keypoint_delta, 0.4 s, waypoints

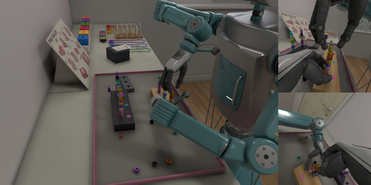R 136 382 646, 0 100 0, -85 0 -53, 27, tips 15 26 124, 24 67 126, 7 68 125. L 134 483 647, 57 67 48, 64 1 -77, 26, tips 15 -27 124, 24 -68 125, 6 -68 125. Base. Camera 547, 1 54 84, 100 -3 0

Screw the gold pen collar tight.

R499500501482500516522501491t500499500i500499500m500500500 L500500500496500505504500495t500499500i500501501m500501501
